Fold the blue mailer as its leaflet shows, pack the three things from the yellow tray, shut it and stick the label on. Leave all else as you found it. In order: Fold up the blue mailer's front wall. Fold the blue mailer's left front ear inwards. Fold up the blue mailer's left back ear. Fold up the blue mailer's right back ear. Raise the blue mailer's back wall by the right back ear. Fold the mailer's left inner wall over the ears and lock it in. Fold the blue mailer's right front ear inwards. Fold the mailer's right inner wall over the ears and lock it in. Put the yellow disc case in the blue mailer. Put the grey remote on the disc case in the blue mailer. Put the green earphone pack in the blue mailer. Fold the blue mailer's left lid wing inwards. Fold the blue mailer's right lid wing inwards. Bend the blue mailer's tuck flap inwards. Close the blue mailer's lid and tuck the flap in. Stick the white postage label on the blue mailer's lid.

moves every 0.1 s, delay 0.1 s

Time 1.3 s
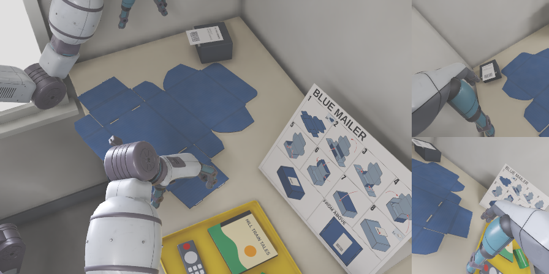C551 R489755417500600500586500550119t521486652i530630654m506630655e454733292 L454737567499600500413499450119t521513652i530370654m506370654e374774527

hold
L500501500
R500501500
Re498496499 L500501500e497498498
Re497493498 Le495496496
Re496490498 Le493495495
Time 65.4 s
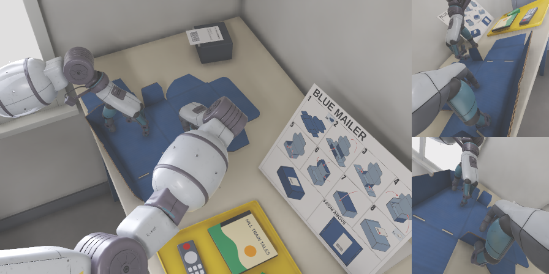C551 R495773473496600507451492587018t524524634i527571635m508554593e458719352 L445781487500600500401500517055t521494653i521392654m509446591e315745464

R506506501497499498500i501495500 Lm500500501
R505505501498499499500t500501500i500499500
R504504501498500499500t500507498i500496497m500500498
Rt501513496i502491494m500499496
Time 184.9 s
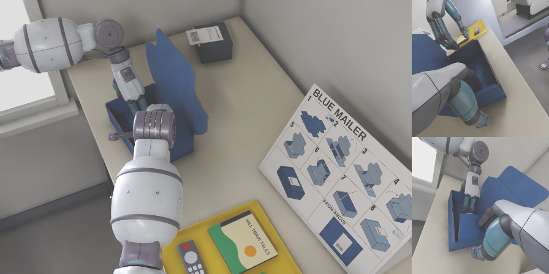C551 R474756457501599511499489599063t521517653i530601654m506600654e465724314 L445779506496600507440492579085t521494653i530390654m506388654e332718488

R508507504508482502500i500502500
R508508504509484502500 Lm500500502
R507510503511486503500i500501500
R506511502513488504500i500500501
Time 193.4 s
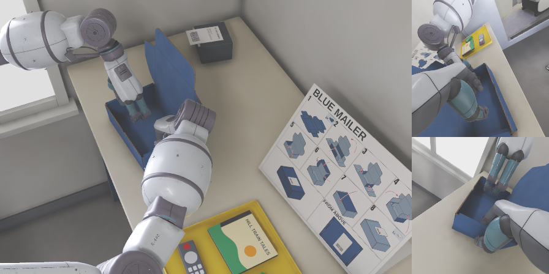C551 R478777462499599490451508587004t522543652i530566654m506568653e467716339 L450756481501598519435486574040t521473653i530413655m506413655e327718489

L515501449505497494500t500498500i500504500m500504500
L515504457504497495500t500498500
L515506467i500503500
L512506476501499498500t500501500i500501500
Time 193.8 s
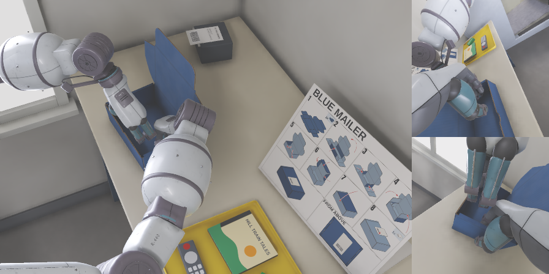C551 R478777462499599490451508587004t522543652i530566654m506568653e467716339 L457757462506597525431486571032t521469653i530417655m506416655e329723484

L509505487t500498500
L506504493t500495499i500503499m500502499
L503502498t500500501i500499500m500501500
Lt500500501i500499500m500499500
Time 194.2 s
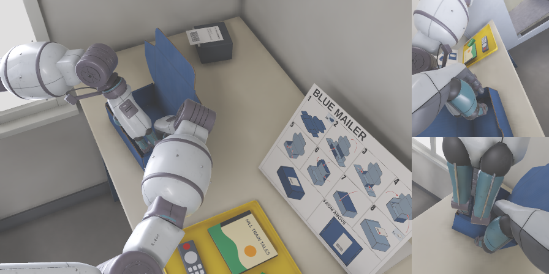C551 R478777462499599490451509587004t522543652i530566654m506568653e467716339 L459758459507596525430487570029t521467653i530418654m506417654e332725483

L500501500t500501500m500499500
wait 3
L500500501
L501499501
Rt501526490i498483492m500494498
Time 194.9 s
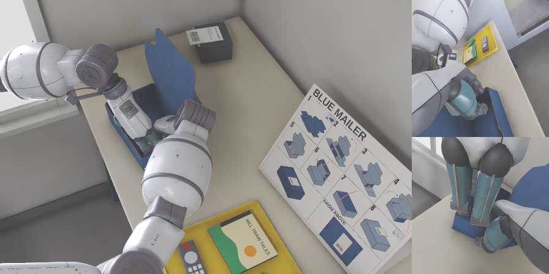C551 R478777462499599490451509587004t522543652i530566654m506568653e467716339 L459758459507596525430487571030t521467653i530417655m506417654e332725483

hold
hold
hold
R501504500
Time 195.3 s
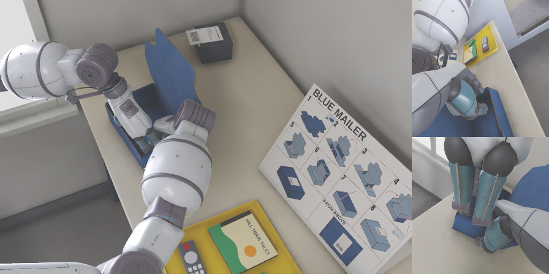C551 R478777462499599490451509587004t521543652i527566654m505568653e467716338 L459758459507596525430487571030t521467653i530417655m506417654e332725483

L502503500
L505508498
L506513498
L504515499
L501516500
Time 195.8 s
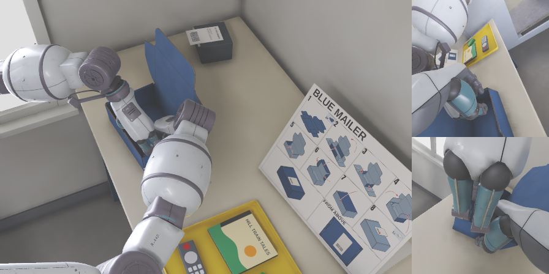C551 R478777462499599490451509587004t521543652i527566654m505568653e467716339 L461760458508597525430487571028t521467653i530422653m506417654e333725481

L500518500
L500519500i501491502
L499520501i501487504
L499521501i501484505
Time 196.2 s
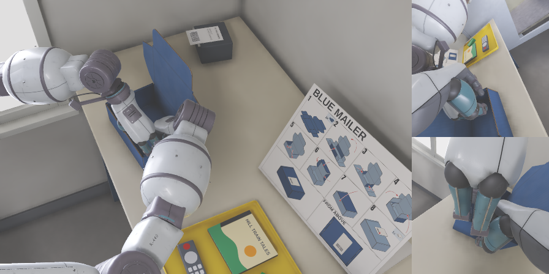C551 R478778462499599489451509587004t520544652i527567654m505569654e466716339 L461762458509597524430489571024t521467653i529428651m506418653e332726481

L499521502i501481505m500498501
Ri502481492 L499521502i502479506
L499522502i502476506m500497502
Li502474506
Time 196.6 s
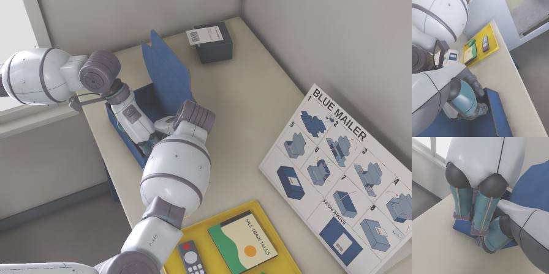C551 R478778461499599490451509587004t520544652i527567654m505569654e466716339 L461762458510597523430490571025t521467653i529427652m506418654e332727481

Li503472506
Li503470505
Li503469505
Li503473503
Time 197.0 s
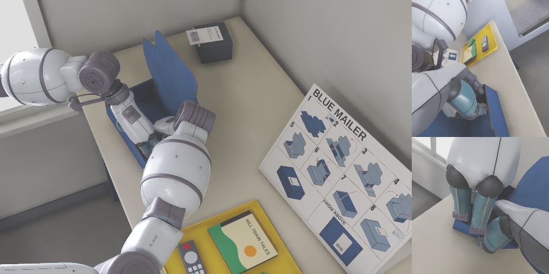C551 R478778461499600490451508587006t520540652i528565653m505569654e467716338 L460764458510597523430490571031t521467653i530415656m506416655e331728480

L501513501503500502500t500501500i502476501m500498500
L502511500t501506501i502475500m500494500
L502508499t501511501i502472498m500490500
Ri501484493 L502504498t501514501i502472497m500488500
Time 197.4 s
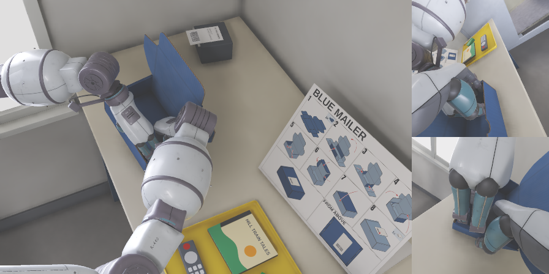C551 R478778461498600491451506587006t519540652i528564653m506569654e467717338 L460765459509597524431489571046t521474653i531405656m506410655e331727481

L502499498t501512500i501475497m500490500
L501493498t500504500m500493500
R499502503t506529490i501487494 L500487499t500498500i501486498
L496482502i500492499m500503500
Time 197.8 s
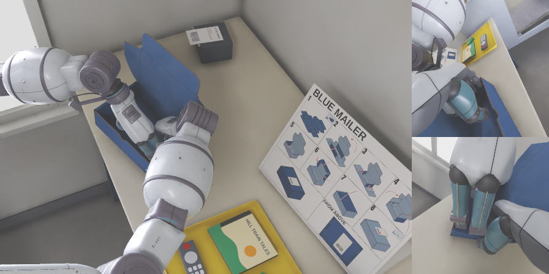C551 R479778462498599490451508587006t517540652i528562653m506571655e467716338 L460761460508596525431487571063t522479654i531390654m506401655e332726482

R498502501t509530490i501489495m501490496 L491481507i500498500m500505500
R499502499 L487481512498497500500i499504500
R501502497t507526490i500485493m501489495 L484483517496494500500i499515501
R504502492499500500500 L484488519494489499500i499516501m500501500
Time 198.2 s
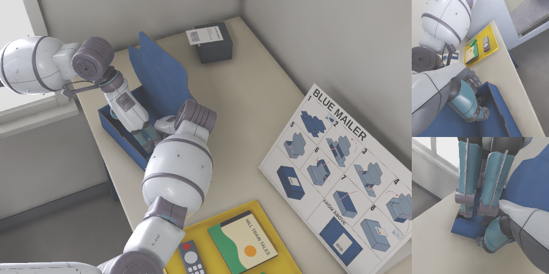C551 R479777461499599489451509587004t519543652i529566654m506571655e467716338 L455752465507597523427490567056t522478654i530397655m506406655e328723485

R506503488499499500500 L484493520492486498500i499513500
R509503483 L485497520490484498500
R510503479500498500500 L486498522490483498500
R511502479 L487499521490482498500i500501500
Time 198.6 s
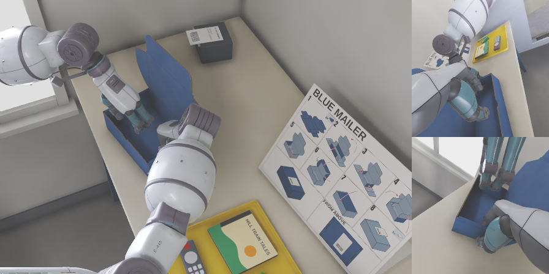C551 R482778454499599489449509586004t520543652i528566654m506570655e468716333 L449750473507599511413500549051t522478654i530406654m506407655e317724486

R510502482500498500500 L487499521490482497500
R507502487 L486499521489482497500
R504502492499499500500 L486500521489482497500
R502502496 L486499521490482497500
